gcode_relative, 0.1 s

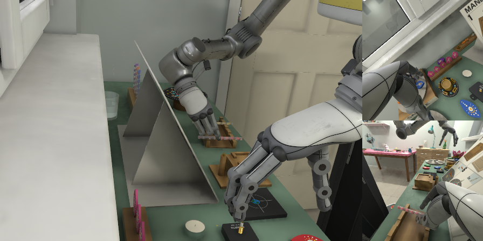R 360 -81 38, -53 3 -85, 3 100 1, 7, tips 16 34 134, 17 67 135, 7 47 81, -11 44 71. L 434 469 198, 0 0 -100, -100 0 0, 104, tips 9 10 133, 25 -112 135, 6 -113 135, -11 -113 131. Base. Camera 647 840 463, -18 -91 -38, -98 16 9

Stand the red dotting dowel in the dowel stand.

T1 G91 G1 X-0.2 Y0.2 Z-2.7 A0.0 B0.0 C0.0 S1.8
T1 M100 (thumb) 0.3 2.1 0.0
T1 M100 (index) 0.1 -2.4 0.0
